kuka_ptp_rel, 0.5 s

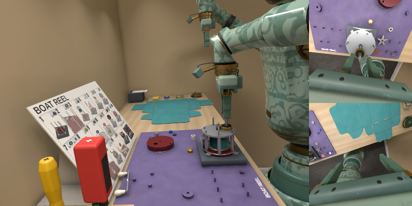R joints 143 52 -97 112 -104 133 -166, 391 -237 371, 0 0 -100, 0 -100 0, 110. L joints 121 67 -109 136 127 -101 99, 363 264 154, 0 -1 -100, 1 -100 1, 37. Torso joints 267. Base. Camera 446 907 358, 21 -95 -24, -98 -19 -10

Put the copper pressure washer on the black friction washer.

L: PTP_REL {A1 0.72, A2 -7.74, A3 7.61, A4 0.51, A5 8.23, A6 -3.45, A7 -19.53}
L: GRIP(44.0)
